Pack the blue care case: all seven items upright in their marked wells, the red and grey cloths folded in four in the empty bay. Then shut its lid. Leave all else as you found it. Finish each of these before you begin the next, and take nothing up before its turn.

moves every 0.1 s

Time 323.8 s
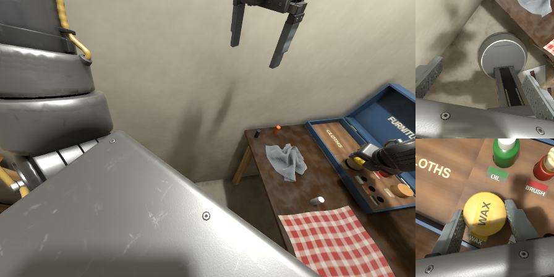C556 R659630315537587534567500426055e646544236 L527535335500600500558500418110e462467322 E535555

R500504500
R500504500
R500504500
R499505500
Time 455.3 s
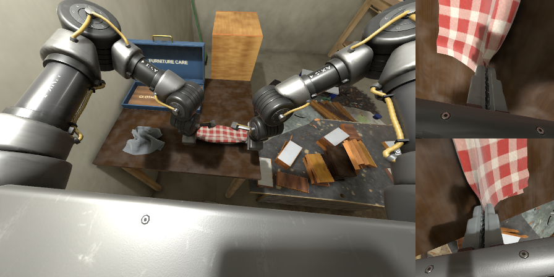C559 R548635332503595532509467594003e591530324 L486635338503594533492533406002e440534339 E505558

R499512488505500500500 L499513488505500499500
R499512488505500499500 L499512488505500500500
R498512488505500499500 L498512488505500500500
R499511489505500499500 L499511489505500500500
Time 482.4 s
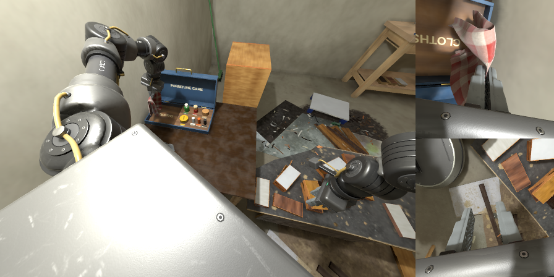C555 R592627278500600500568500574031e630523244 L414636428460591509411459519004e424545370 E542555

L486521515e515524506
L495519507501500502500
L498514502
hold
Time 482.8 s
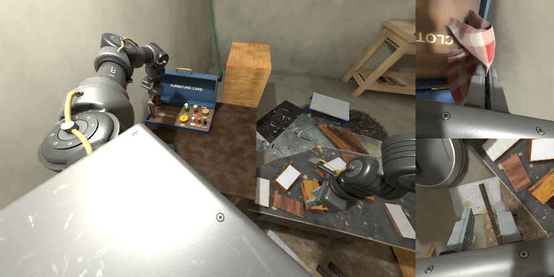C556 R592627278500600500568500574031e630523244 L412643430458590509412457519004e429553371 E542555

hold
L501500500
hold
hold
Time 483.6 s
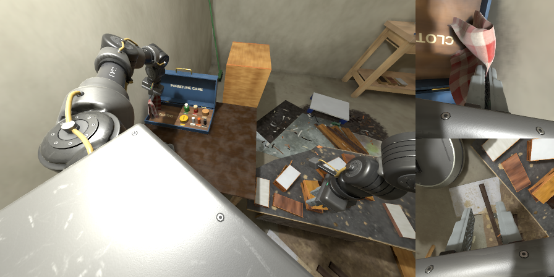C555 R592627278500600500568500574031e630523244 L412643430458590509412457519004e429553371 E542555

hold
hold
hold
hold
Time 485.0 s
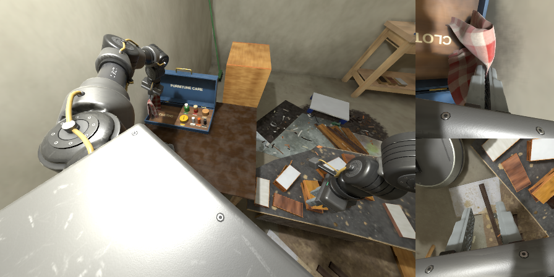C555 R592627278500600500568500574031e630523244 L410644431456589510413455519004e430554371 E542555

L497507501501500504500
L507510498
L516509496500500500500
L520507495500500499500
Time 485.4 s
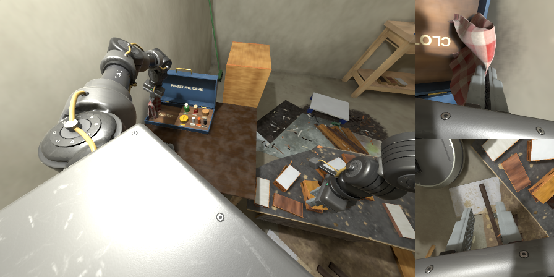C556 R592627278500600500568500574031e630523244 L412647430453588510414452518004e433556372 E542555

L521506495500500498500
L521506495
L520508496
L520510496499500499500
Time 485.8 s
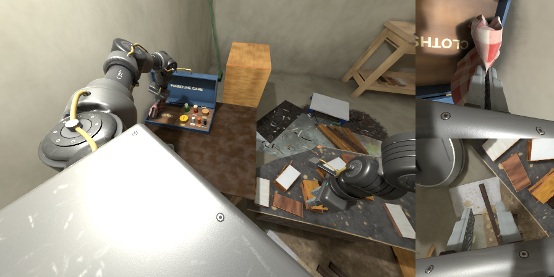C555 R592627278500600500568500574031e630523244 L420650429455589510413454518004e435557373 E542555

L519511496
L518512496500500498500
L518513496
L516514496500500499500
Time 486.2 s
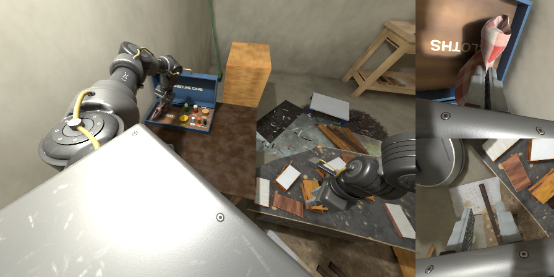C555 R592627278500600500568500574031e630523244 L427654427456589510412455519004e439559373 E542555

L516514496
L516515496500500499500
L515515496
L515515497500500498500
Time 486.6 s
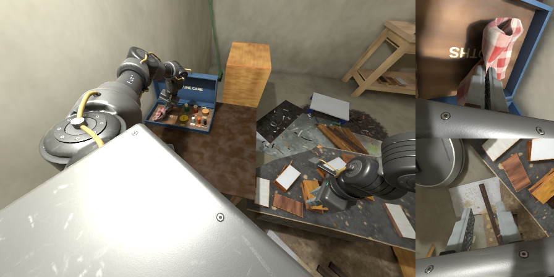C556 R592627278500600500568500574031e630523244 L433660426457590510412456519004e443563373 E542555

L515516497499500498500
L514517497499500498500
L514518497499501497500
L513517497500500497500
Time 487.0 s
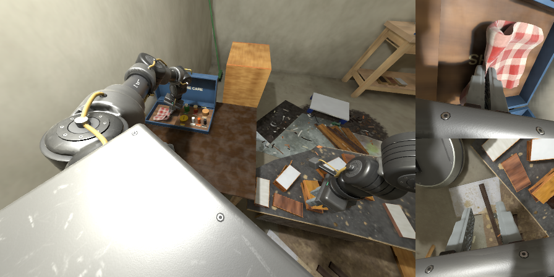C555 R592627278500600500568500574031e630523244 L439667425460591509411459519004e448568373 E542555

L511515497500500497500
L510512498500500497500
L507508498
L504505499499500499500
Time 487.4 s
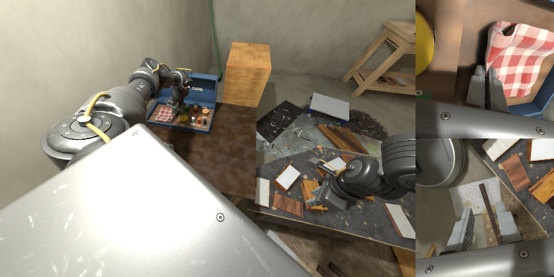C555 R592627278500600500568500574031e630523244 L443672424463593509410462520004e450571372 E542555

hold
L500500500500500499500
hold
hold
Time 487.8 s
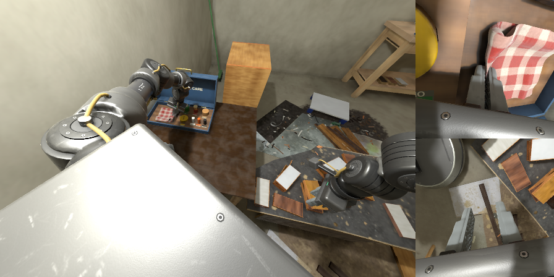C555 R592627278500600500568500574031e630523244 L443673424464593508409463520004e450572372 E542555

hold
L501500500500500499504
L501500500499500498513
L501499499499500495500
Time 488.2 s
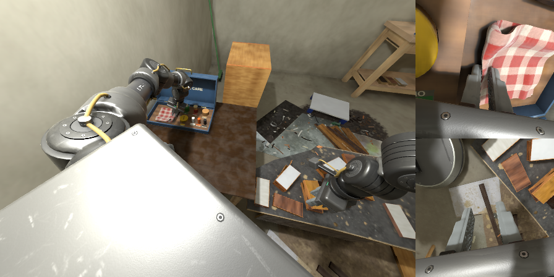C555 R592627278500600500568500574031e630523244 L443673424465593508409464520017e450572372 E542555

L502497499498500492508
L503493499497500488500
L506489499497500485500
L508482498497500484500
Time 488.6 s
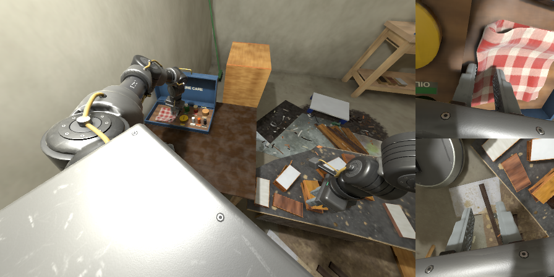C555 R592627278500600500568500574031e630523244 L445671423479598505405479521025e442568372 E542555

L510476497497500486503
L507471496498500489500
L504471495498500493503
L502470496499500495500
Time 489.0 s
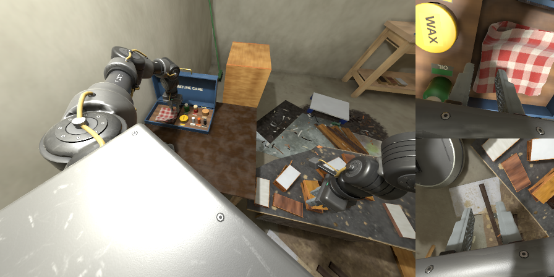C555 R592627278500600500568500574031e630523244 L448660422495600502402494521031e431560371 E542555

L502470496499500496500
L501471494499500496500
L501472490499500497505
L501476484499500498500
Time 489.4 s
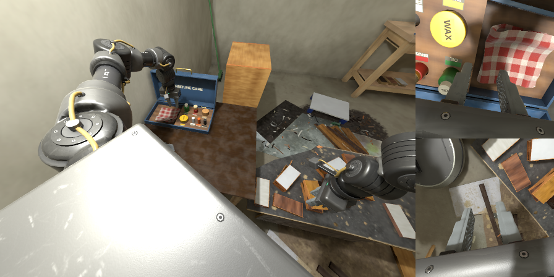C556 R592627278500600500568500574031e630523244 L448649420500600501402500521036e424554369 E542555

L500480478
L500483475
L501484476500500500504
L501487478
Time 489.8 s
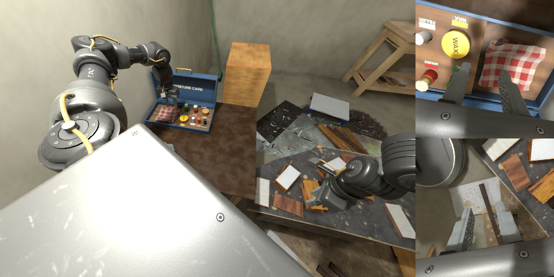C555 R592627278500600500568500574031e630523244 L448642411500600501402500521040e414551365 E542555

L501489483
L500493488
L500496493
L500498496
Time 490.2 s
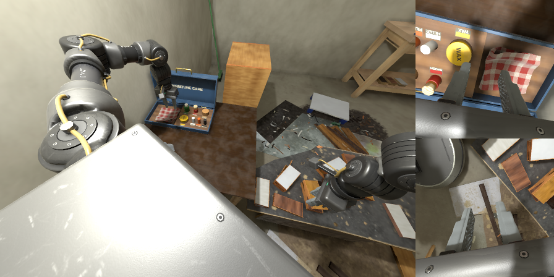C555 R592627278500600500568500574031e630523244 L449638406500600501402500521040e410550363 E542555

hold
hold
hold
L501501498499500500500
L501503494498501500500
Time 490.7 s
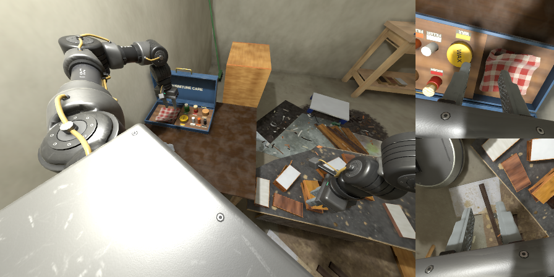C555 R592627278500600500568500574031e630523244 L449638405501600500402501521040e410550363 E542555

L501507487496502501500
L501511481495503501500
L502516473493504501500
L503518468492505501500
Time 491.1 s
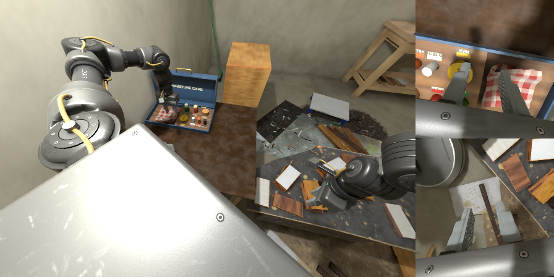C555 R592627278500600500568500574031e630523244 L449643396499600492403501526040e410551363 E542555

L503520465491505501500e503503502
L503520464490506501500
L502519464490506501500
L501519463491506502500
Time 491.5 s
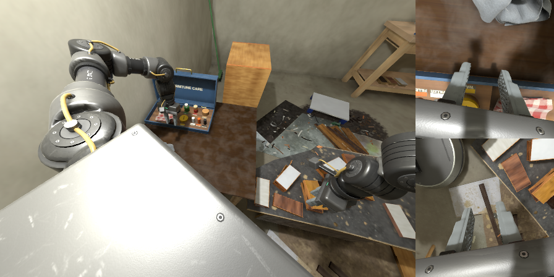C555 R592627278500600500568500574031e630523244 L450651382496598480406503533040e411553364 E542555

L499518464494506502500
L499517464496506502500
L498515464498506502500
L498515464498506503500
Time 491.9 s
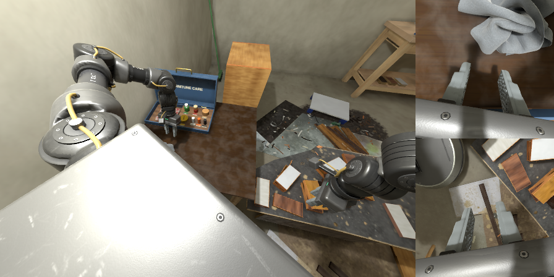C555 R592627278500600500568500574031e630523244 L450658368491597476409502541040e412556364 E542555

L498512470498505502500
L498510476499504502500
L499507484499503501500
L499504489499502501500
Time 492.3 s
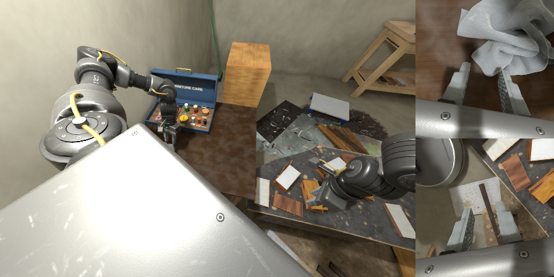C555 R592627278500600500568500574031e630523244 L449662360487596474411500545040e412558364 E542555

L500502495
hold
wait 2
L499501500
L499502499
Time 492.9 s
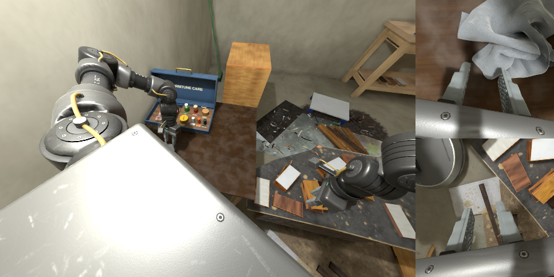C555 R592627278500600500568500574031e630523244 L449662359487596474411500546040e412558364 E542555

L498504498501500500500
L498507498
L497510497502500500500
L496512496502500500500
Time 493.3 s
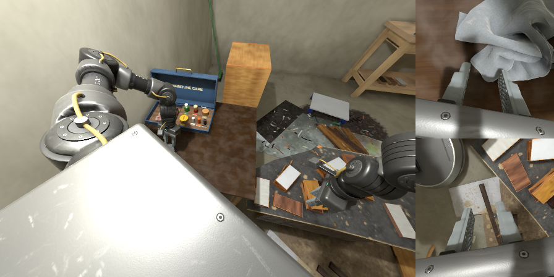C555 R592627278500600500568500574031e630523244 L448665358487596476411499546040e412559364 E542555

L496513496502500500500
L496513497502500500500
L497513498
L498514498
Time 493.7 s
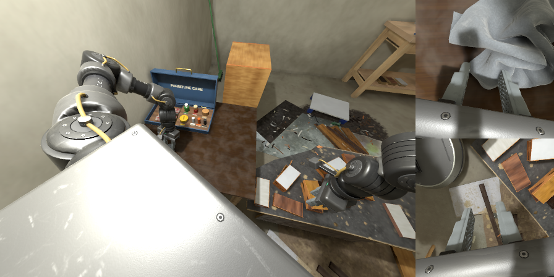C555 R592627278500600500568500574031e630523244 L447670357487597478411498546040e412562363 E542555

L499514499
L499514499
L499512499
L499510499
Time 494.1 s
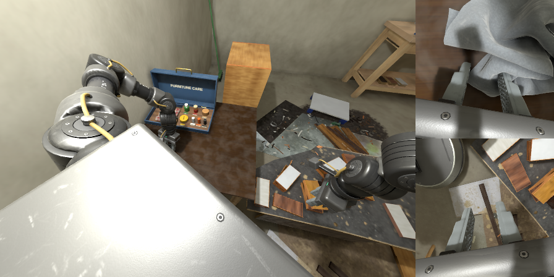C555 R592627278500600500568500574031e630523244 L446676356487597478411498546040e414564364 E542555

L500507499
hold
L500502500
hold
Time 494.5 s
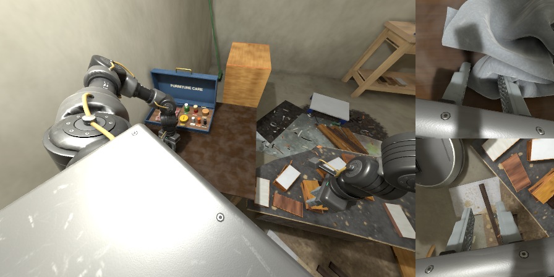C555 R592627278500600500568500574031e630523245 L446677356486597478411498546040e415565364 E542555

hold
L499502500500500500493
L498502500500500500490
L497503501
L496503501500500500490
L496502501500500500492
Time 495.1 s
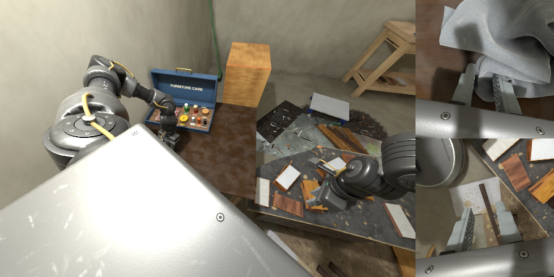C555 R592627278500600500568500574031e630523245 L445677357486597479411498546025e414565364 E542555

L496502501500500499490e501497501
L496503501e501497501
L497503501499500500497e500500500
L496503502
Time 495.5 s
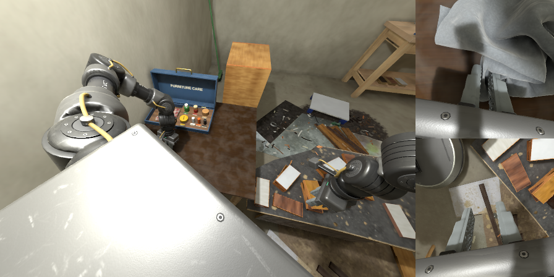C555 R592627278500600500568500574031e630523245 L444677357487597479411498546012e414564364 E542555

L496503502500500500494
L494503503500500500494
L494503503
L494503502
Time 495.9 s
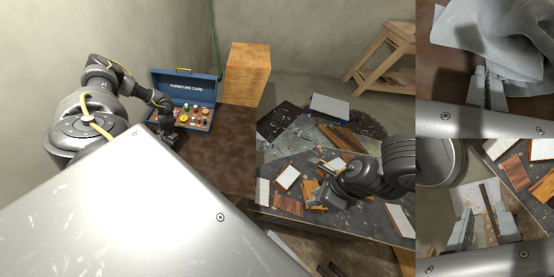C555 R592627278500600500568500574031e630523245 L443677358486597478411498546004e413564364 E542555

L496503502
hold
hold
hold
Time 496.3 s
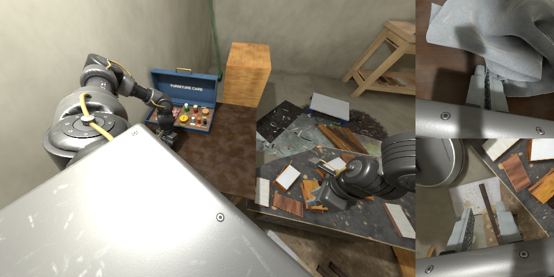C555 R592627278500600500568500574031e630523245 L442677359486597478411498546004e412564364 E542555

L500499500
L501495500499499500500
L505487500498498500500
L508477500497497501500
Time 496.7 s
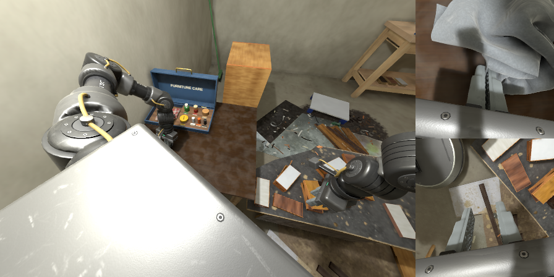C556 R592627278500600500568500574031e630523244 L443674358487596476410499545002e412563363 E542555

L513468498497495502500
L517462498498494503500
L521460498499492504500
L522460498500491504500
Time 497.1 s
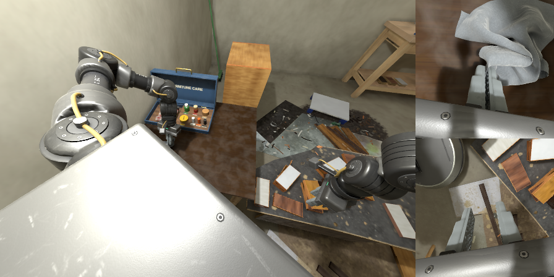C555 R592627278500600500568500574031e630523244 L450659358485595473407496536002e412558364 E542555

L523460497500490504500e512484508
L524460496501490505500e514479508
L524460496501490505500e518475510
L524461496501490505500e520474509
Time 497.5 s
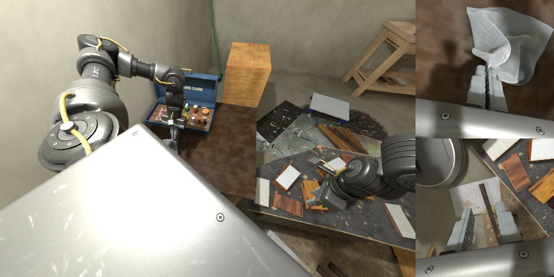C555 R592627278500600500568500574031e630523244 L459644356484595473403490523002e417551367 E542555

L524461497501489505500e520471509
L525462496502488505500e521469508
L526463495503486504500e522469505
L527463495504485504500e521468504
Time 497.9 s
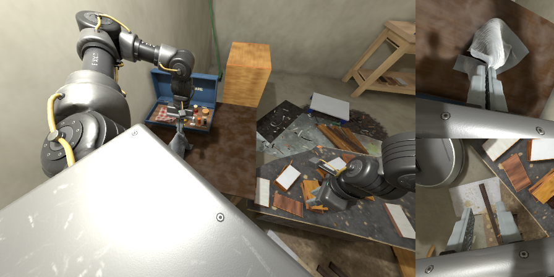C556 R592627278500600500568500574031e630523244 L469628355483595473401484505002e425539370 E542555

L527464495504485504500e519472503
L527464495504485504500e522469501
L527465494505484504500e523467499
L527464495505484503500e521467497
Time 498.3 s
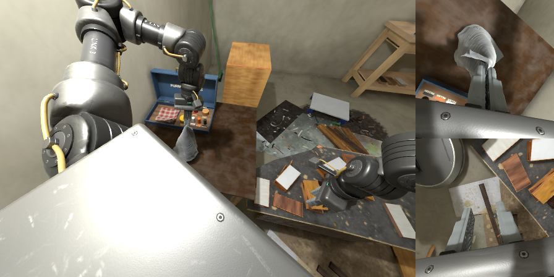C556 R592627278500600500568500574031e630523244 L480614353483596476404479483002e434527370 E542555

L527464494505484503500e522466495
L527464494505485503500e523465493
L527464495505485504500
L527464495505485504500
